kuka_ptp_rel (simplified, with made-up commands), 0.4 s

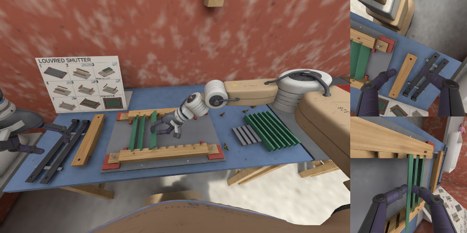R joints 85 19 -103 93 -30 5 75, 398 52 75, 3 72 -69, 0 69 72, 1, tips 0 -8 145, 0 10 145. L joints 144 54 -130 126 -77 26 90, 307 362 188, 0 0 -100, -43 90 0, 53, tips 0 35 146, 0 -35 146. Torso joints 513. Base. Camera 98 -6 529, 64 -7 -76, -10 -99 0

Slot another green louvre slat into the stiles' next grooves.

R: PTP_REL {A1 -1.90, A2 -0.21, A3 -0.31, A4 -0.94, A5 1.83, A6 -0.51, A7 -1.84}
R: GRIP(0.0)
L: PTP_REL {A1 0.00, A2 0.03, A3 -0.02, A4 -0.02, A5 -0.01, A6 -0.01, A7 -0.05}
L: GRIP(53.6)
